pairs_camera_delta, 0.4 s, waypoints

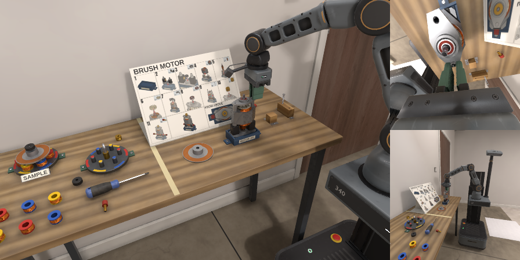R 219 -127 996, 7 83 55, -28 -51 81, 9. Base. Camera 634, -6 -83 -56

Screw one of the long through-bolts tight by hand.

position x=-3 y=+6 z=-8 rotation rx=+2.9 ry=+36.7 rz=+24.1 grip=+15 | base forward=+0 left=+0 turn_left=+0.0
